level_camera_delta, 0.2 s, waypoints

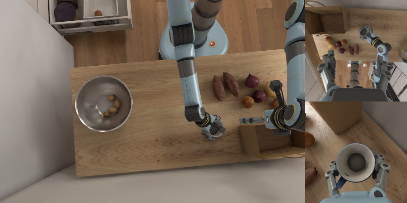R 292 1145 -24, 55 78 -31, -49 0 -87, 79. L 349 788 16, 0 100 0, -100 0 -9, 104. Camera 1206, 0 100 9, 100 0 0

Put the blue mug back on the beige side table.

R499507501500500500490 L500500500
